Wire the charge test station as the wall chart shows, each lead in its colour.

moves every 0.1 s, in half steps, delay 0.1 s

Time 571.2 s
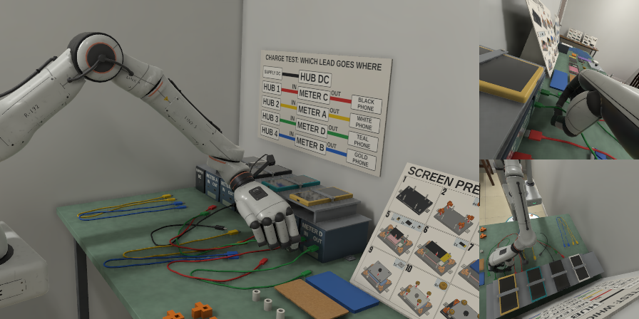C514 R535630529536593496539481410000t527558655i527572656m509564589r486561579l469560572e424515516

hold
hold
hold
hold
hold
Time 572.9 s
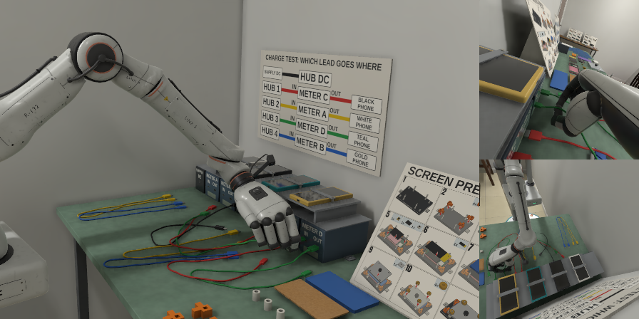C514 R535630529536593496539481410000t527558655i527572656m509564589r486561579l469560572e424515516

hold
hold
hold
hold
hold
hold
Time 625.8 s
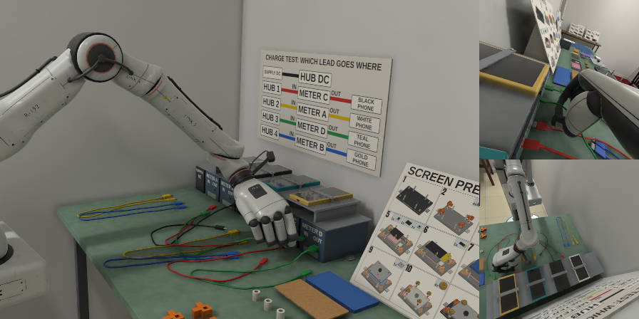C514 R534630534534594500540486409000t526558654i527572656m509564589r485561579l469560572e424515517

hold
hold
hold
hold
hold
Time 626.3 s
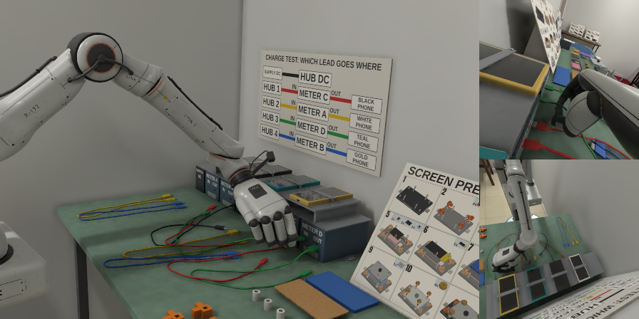C514 R534630534534594500540486409000t526558654i527572656m509564589r485561579l469560572e424515517

hold
hold
hold
hold
hold
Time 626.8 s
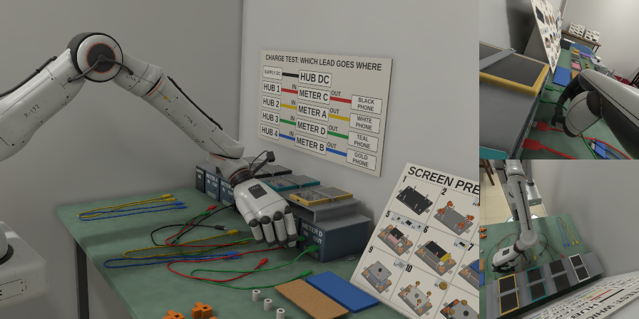C514 R534630534534594500540486409000t526558654i527572656m509564589r485561579l469560572e424515517

hold
hold
hold
hold
hold
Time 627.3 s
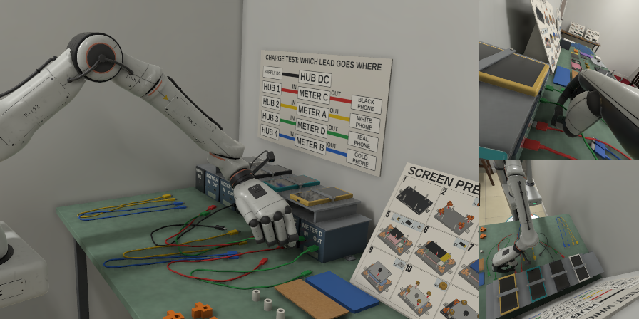C514 R534630534534594500540486409000t526558654i527572656m509564589r485561579l469560572e424515517

hold
hold
hold
hold
hold
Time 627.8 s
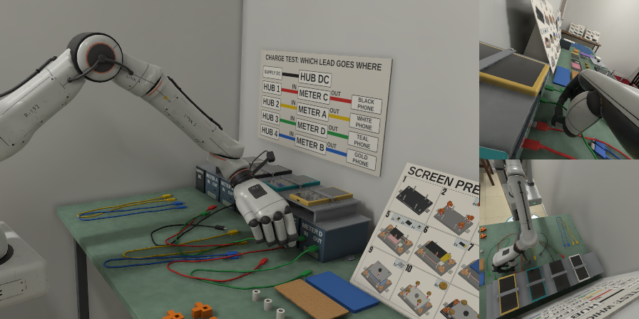C514 R534630534534594500540486409000t526558654i527572656m509564589r485561579l469560572e424515517

hold
hold
hold
hold
hold
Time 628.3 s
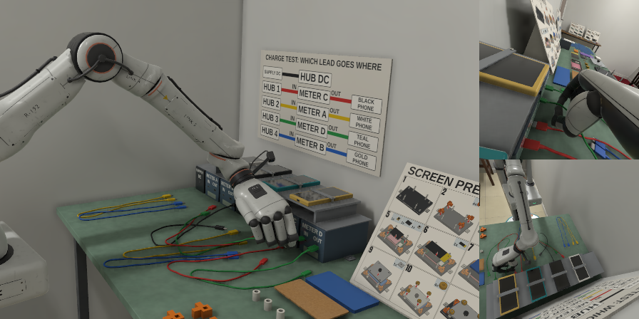C514 R534630534534594500540486409000t526558654i527572656m509564589r485561579l469560572e424515517

hold
hold
hold
hold
hold
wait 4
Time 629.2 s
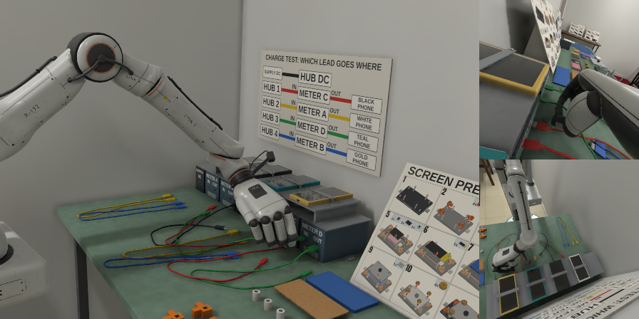C514 R534630534534594500540486409000t526558654i527572656m509564589r485561579l469560572e424515517

hold
hold
hold
hold
hold
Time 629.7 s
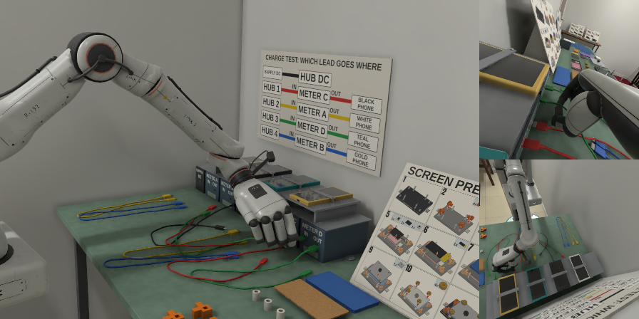C514 R534630534534594500540486409000t526558654i527572656m509564589r485561579l469560572e424515517

hold
hold
hold
hold
hold
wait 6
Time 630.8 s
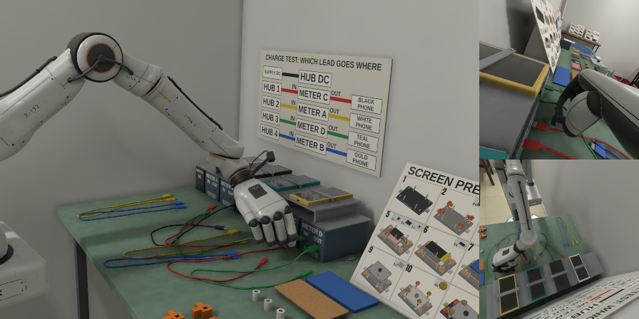C514 R534630534534594500540486409000t526558654i527572656m509564589r485561579l469560572e424515517

hold
hold
hold
hold
hold
hold
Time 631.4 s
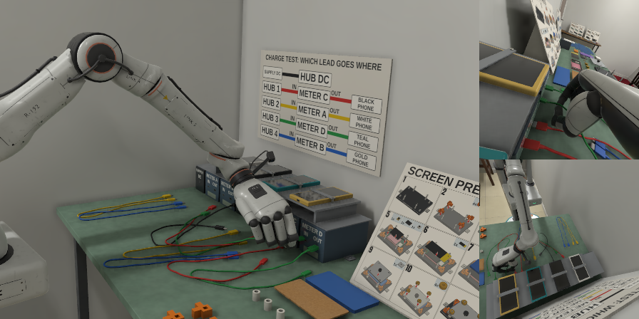C514 R534630534534594500540486409000t526558654i527572656m509564589r485561579l469560572e424515517

hold
hold
hold
hold
hold
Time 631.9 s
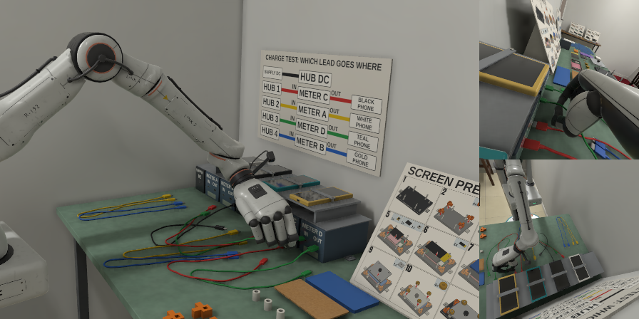C514 R534630534534594500540486409000t526558654i527572656m509564589r485561579l469560572e424515517

hold
hold
hold
hold
hold
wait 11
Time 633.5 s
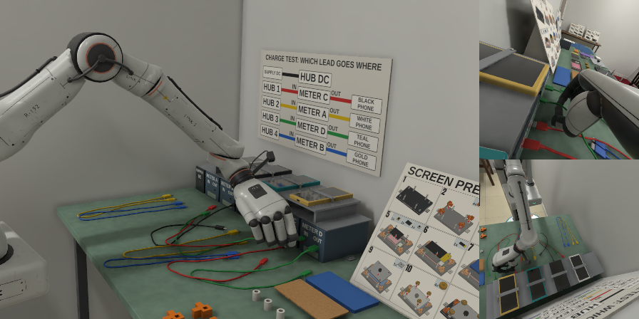C514 R534630534534594500540486409000t526558654i527572656m509564589r485561579l469560572e424515517

hold
hold
hold
hold
hold
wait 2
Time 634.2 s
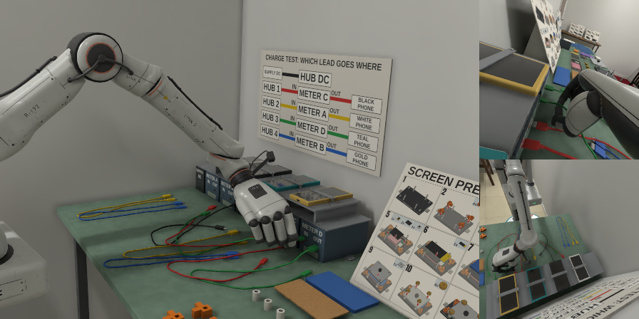C514 R534630534534594500540486409000t526558654i527572656m509564589r485561579l469560572e424515517

hold
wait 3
Rt501518490
Rt500512493i502490493m500500503r500499502l501499502
Rt499501498i500502498m500500506r500498505l501497507
Rt499493500i499510500m500497512r500497511l502495509
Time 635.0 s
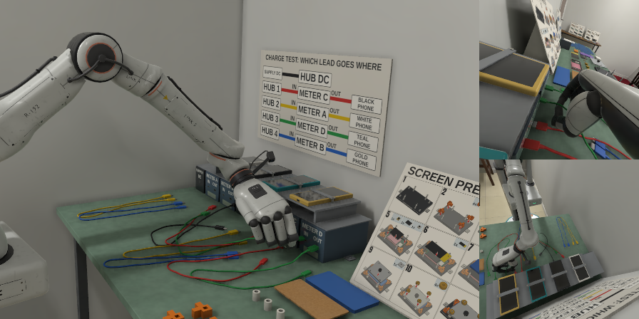C514 R534630534534594500540486409000t526558654i527573656m509563591r486560581l469559573e424515517

Rt499491501i499510501m499499512r500498507l501497509
Rt499490501
Rt499494501m500500503r500500503
Rm500500503l500500502
R500498500t500501500m500500502r500500503
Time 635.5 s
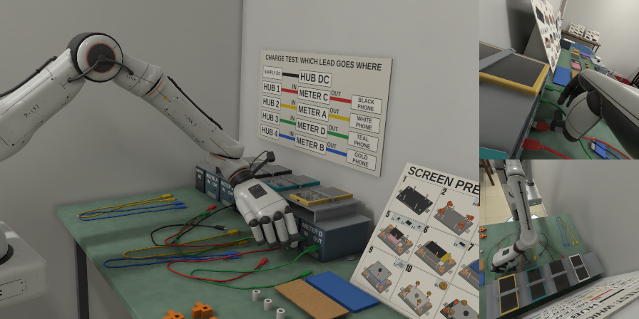C514 R534630534534594500540486409004t524547655i526584657m509562604r486557591l470555584e424515517

R510496506507498502500r500500503
R517494510512496505500t500503500r500500502
R519494509510496506500
R517496508507496504500t500501500
R510496506
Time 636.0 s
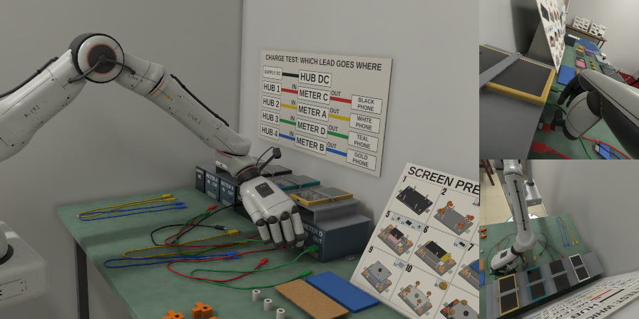C514 R538630537530595508543494410002t524549655i526584657m509562605r486557594l469555585e425516516

hold
hold
hold
hold
R498500501
Rt500502500i500497500
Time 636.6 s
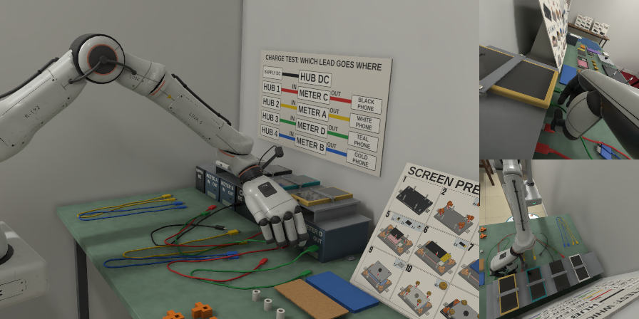C514 R538630537530595508543494410002t524550655i526584657m509562605r486557594l469555585e425516515

Rt500505500i500495500
Ri500495500
Rt500504500i500495500
Rt500504500i501494500
hold
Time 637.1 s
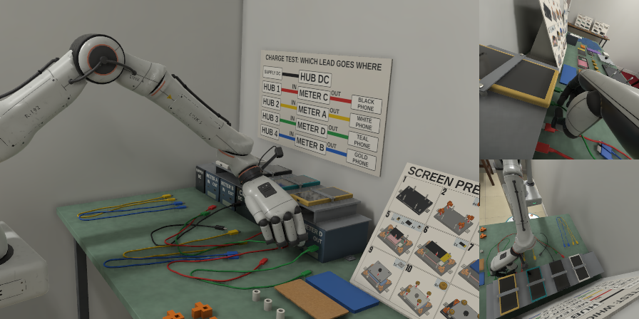C514 R538630537530595508543494410000t524554655i526579657m509562605r486557594l469555585e425516516

Rt500504500i501494499
Rt500505499i501494498
Rt501504497i501495497
Rt501511493i502488493m500500496r500500496l501501497
Rt502518490i503482489l501501496
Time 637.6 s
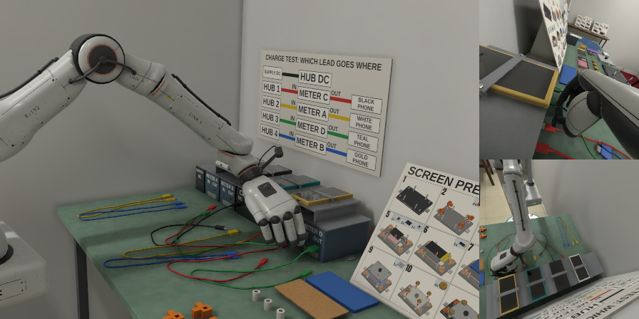C514 R538630537530595508543494410000t525556655i527576658m509562605r486557594l469555585e425516516

Rt503520489i504481488m500500495r500500496
Rt502519490m500500495r500500496l501501496
Rr500500496
R496498499m500500496r500501496l501501497
R493498496m500500496r500501496l500501497
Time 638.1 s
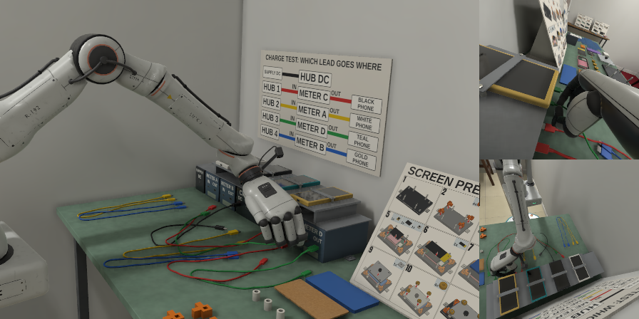C514 R538630537530595508543494410000t525557654i526575657m509562598r486557587l470557579e426516516

R490498494m500500496r500501496l500501497
R488498493m500500496r500501496l500501497
R486498494m500500496r500501497l500501497
R483500492m500501497r499501497l500501497
R481500491m500502498r499502498l500501498
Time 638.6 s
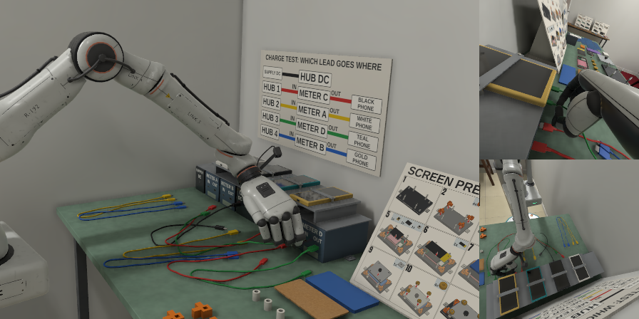C514 R537630537530595508543494410000t525557654i526575657m509562592r486559582l469558574e425514515

R480498489m500502498
R480500489r500502499
hold
hold
hold
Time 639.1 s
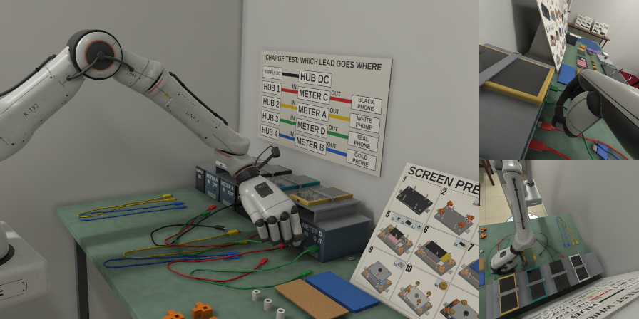C514 R536630536530595508543494410000t525557655i526575657m509564589r486561579l469559572e424513515

hold
hold
hold
hold
hold
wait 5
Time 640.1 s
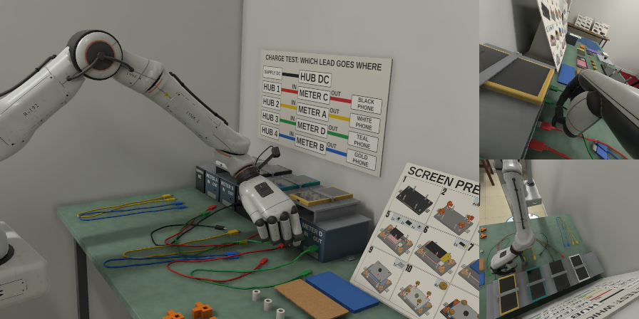C514 R536630536530595508543494410000t525557655i526575657m509564589r486561579l469559572e424513515

hold
hold
hold
hold
hold
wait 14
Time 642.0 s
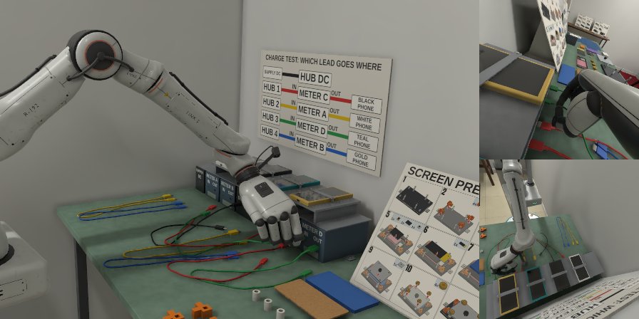C514 R536630536530595508543494410000t525557655i526575657m509564589r486561579l469559572e424513515

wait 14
R489500484
R492500479
R489496482
R484490488
R481490493
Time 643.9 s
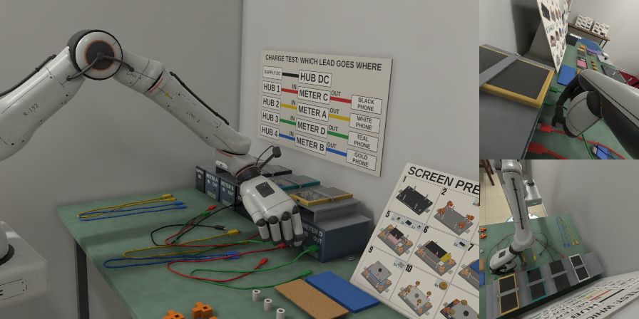C514 R537629536530595508544494410000t525557655i526575657m509564589r486561579l469559572e424513514

R481492497
R479496500
R479498500
R479504500
R481508497
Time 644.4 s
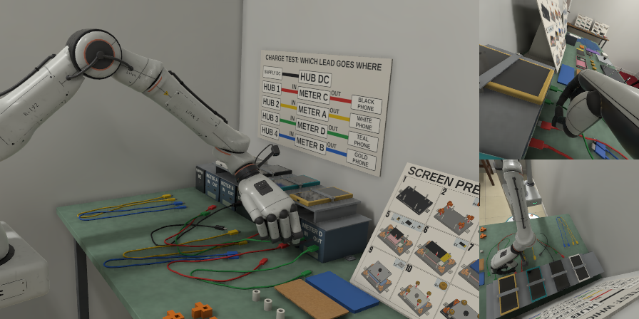C514 R536629537529595508543494410000t525557655i526575657m509564589r486561579l469559572e423513515

R482510495i504481488
R483512492
R486512487
R489512482
R488508480
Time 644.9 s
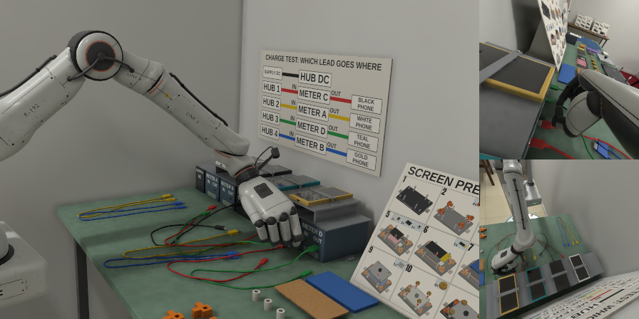C514 R536630537530595509543495410000t525557655i527575657m509564589r486561579l469559572e424514515

R488504480
R488500480
R489496482
R488492487
R485490490
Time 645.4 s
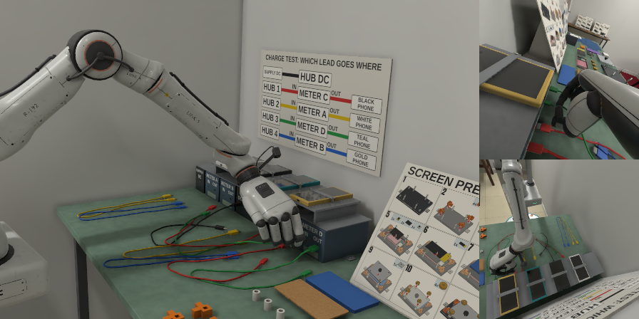C514 R537629535530595508544494410000t525557655i527575657m509564589r486561579l469559572e424513514

R481490493
R481492497
R479496500
R479500500
R479504500
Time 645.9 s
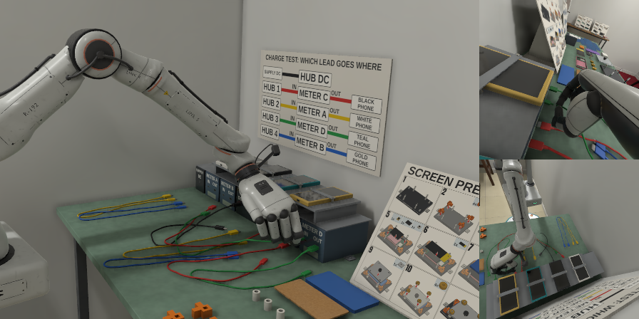C514 R536629537529595508543494410000t525557655i527575658m509564589r486561579l469559572e423513515

R481508497
R482512495
R483514492
R486512487
R487512483
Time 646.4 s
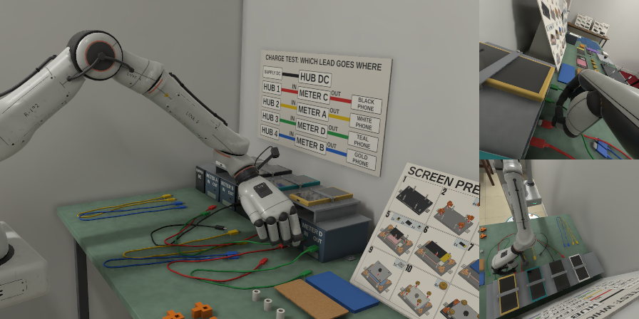C514 R536630537530595508543495410000t525557655i527575657m509564589r486561579l469559572e424514515

R489508482
R490504480
R490500480
R489496482
R486492485
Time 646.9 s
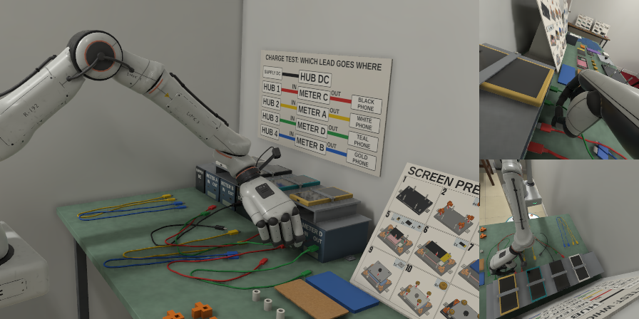C514 R537630535530595508544494410000t525556655i527574657m509564589r486561579l469559572e424514514

R485490490
R482490495
R481492497
R479496498
R479500500
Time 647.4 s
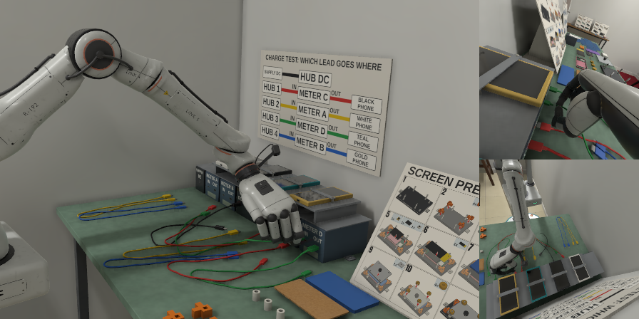C514 R536628537529595508543494410000t525556655i527575657m509564589r486561579l469559572e423513515

R479504500
R481508499
R484512496
R499508496
R504510491
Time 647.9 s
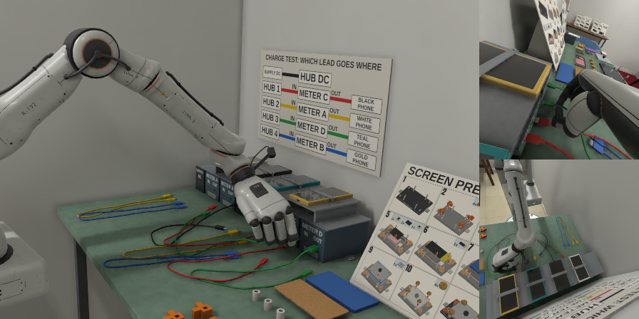C514 R533630537530595508543494410000t525557655i527575657m509564589r486561579l469559572e423513515

R505506488
R505500488
R505494488
R504490491
R501488496
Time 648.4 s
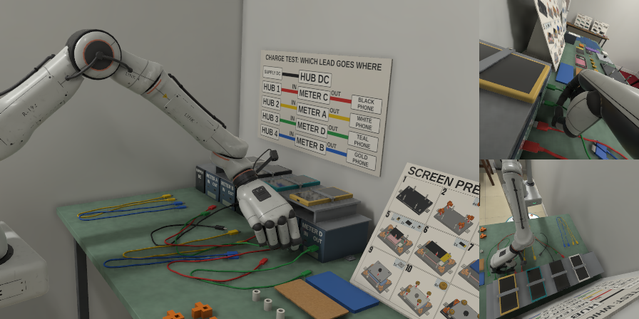C514 R535631534530595508543494410000t525557655i527575657m509564589r486561579l469559572e424513514

R497490503
R492494508
R492498508
hold
hold
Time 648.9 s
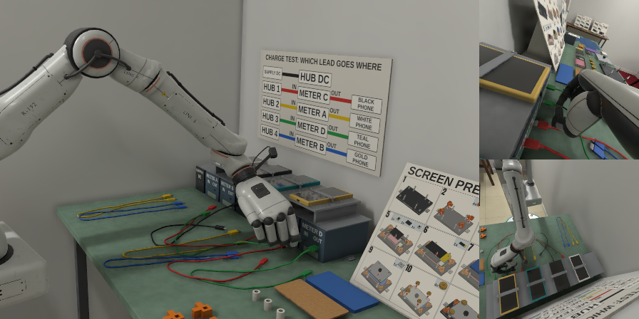C514 R534630535530595508543494410000t525557655i527575657m509564589r486561579l469559572e423513514

hold
R502498491498496492500
R504498486496492485500
R504498486497492482500
R505498488498494484500
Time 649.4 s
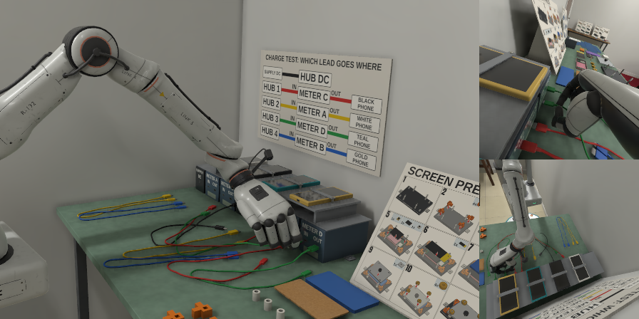C514 R536630533538592508546488412000t525557655i527575657m509564589r486561579l469559572e422511514

hold
hold
hold
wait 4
R500498500
R502498501
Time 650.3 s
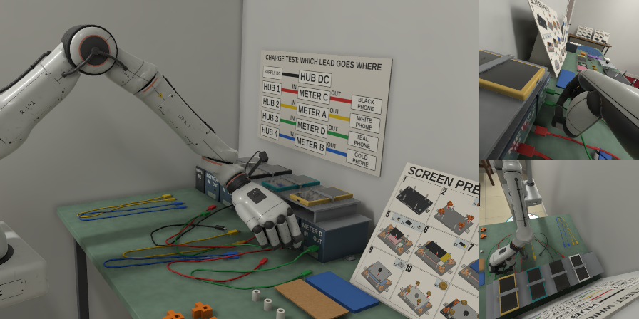C514 R536630532541591508547486413000t525557655i527575657m509564589r486561579l469559572e422511514

R504498501
R504498501
hold
hold
R498498499
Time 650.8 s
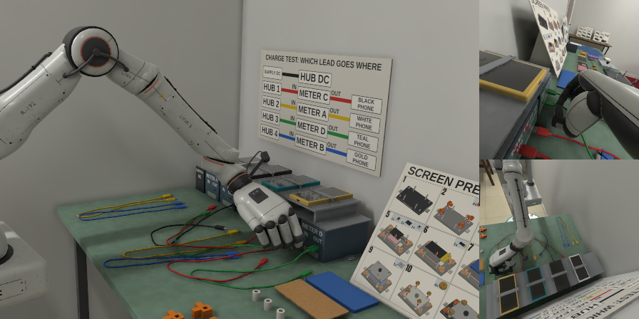C514 R537630533541591508547486413000t525557655i527575657m509564589r486561579l469559572e423512514

R493498498
hold
hold
R499498498
hold
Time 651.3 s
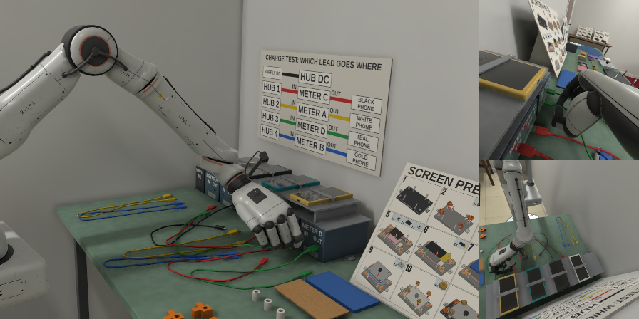C514 R537630533541591508547486413000t525557655i527575657m509564589r486561579l469559572e422511514

hold
hold
hold
hold
hold
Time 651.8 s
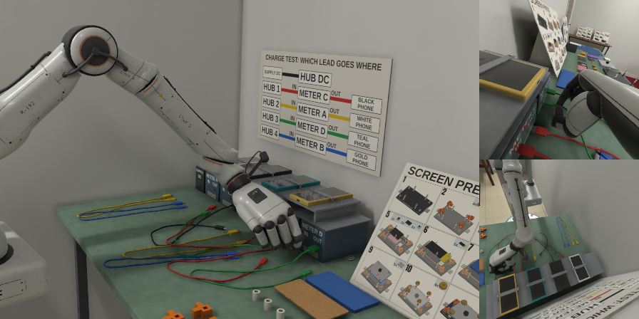C514 R537630532541591508547486413000t525557655i527575657m509564589r486561579l469559572e422511514

hold
R500498500
R502500499
hold
R500498500
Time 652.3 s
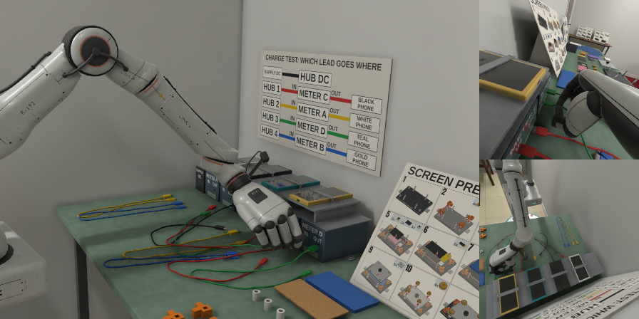C514 R537630532541591508547486413000t525557655i527575657m509564589r486561579l469559572e423512514

hold
hold
hold
R499498502
R499500504
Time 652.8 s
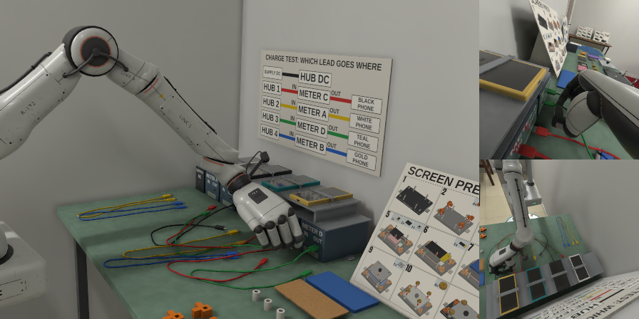C514 R537630533541591508547486413000t525557655i527575657m509564589r486561579l469559572e423512514

R501500504
R503500503
hold
hold
R503498503
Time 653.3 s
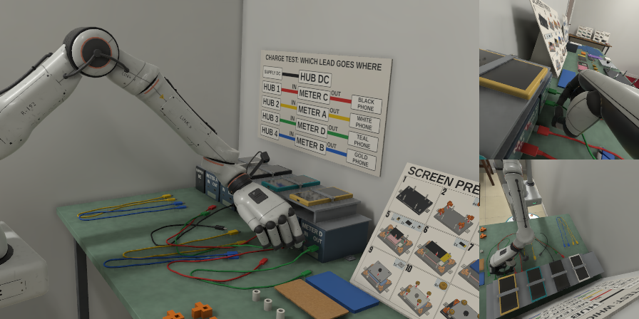C514 R537630533541591508546486413000t525557655i527575657m509564589r486561579l469559572e423512514

R505500503
R507500504
hold
R505498505
R505498505500498500500
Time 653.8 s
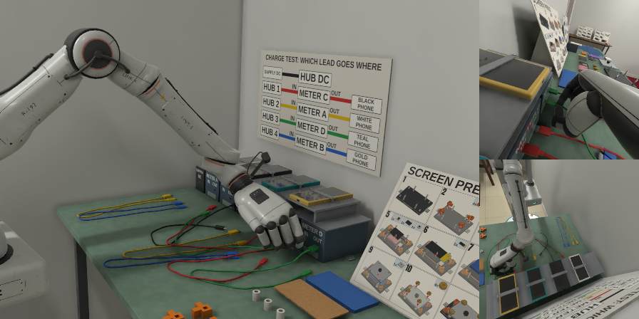C514 R538631534541591508546486412000t525557654i527575657m509564589r486561579l469559572e423513515

hold
hold
R506498498
R509498495
R506498500
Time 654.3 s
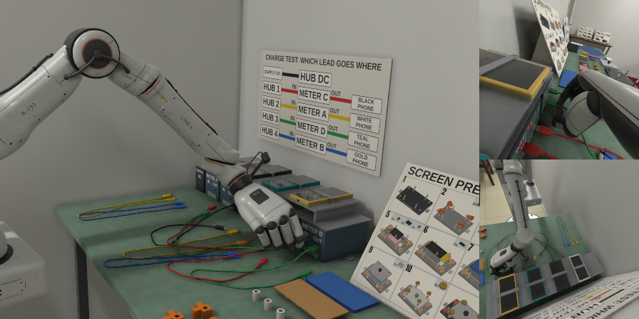C514 R538631533541591508547486413000t525557654i527575656m509564589r486561579l469559572e424513514

R504498507
R504498505
R506498500
R507498502
hold
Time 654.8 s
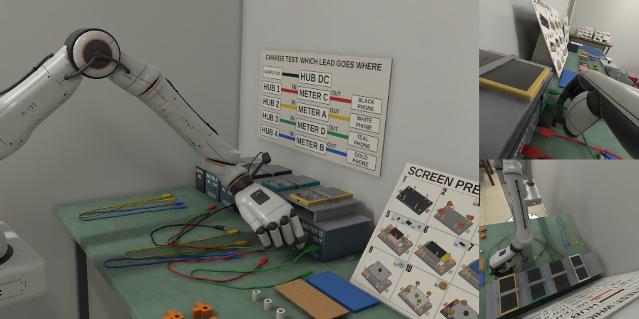C514 R539631533541591508547486413000t525557654i527575656m509564589r486561579l469559572e424513514

hold
hold
R505498505
R506498507
hold
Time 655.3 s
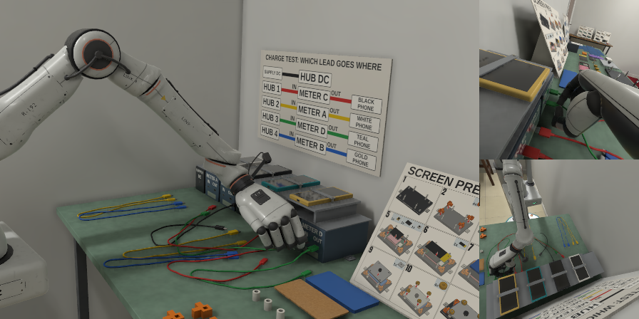C514 R539631533541591508547486413000t525557654i527575656m509564589r486561579l469559572e424513514

hold
hold
R501498498
R500498492t501513493i502488492m500500503r500499502l501499502
R500498494t500501497i500501497m500499506r500497508l502497507
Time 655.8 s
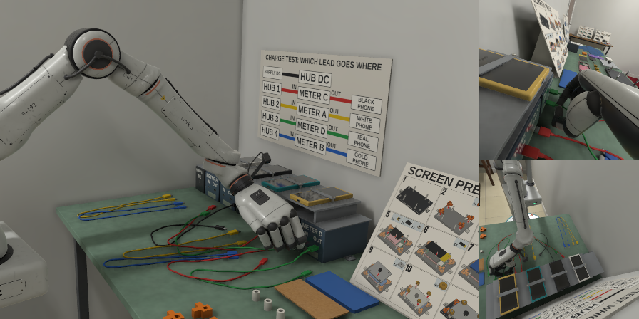C514 R539631533542591508547486413000t525557654i527574656m509564589r486561579l469559572e424513514

Rt500491500i499511500m500496512l501498506
Rt500489501i499512501m500499508r500498510l501498509
Rt500488502i498511502m500500504r500499507
Rt500496501i499504501m499500503r500499506l500499505
Rm499500503
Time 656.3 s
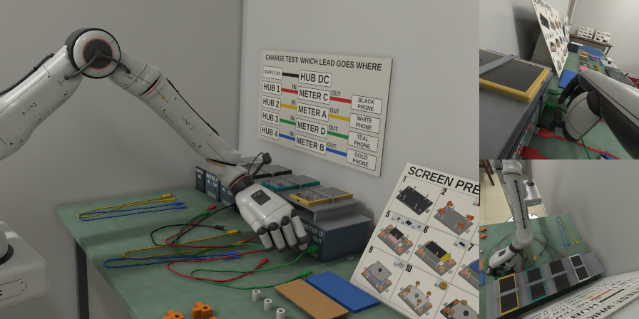C514 R539631533541591508547486413008t524545655i525587657m509562599r486557592l470556583e424513514

Rm500500503r500500501
Rm500500503
Rm500500503
Rm500500503
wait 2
Ri500499499
R501496502499502502500
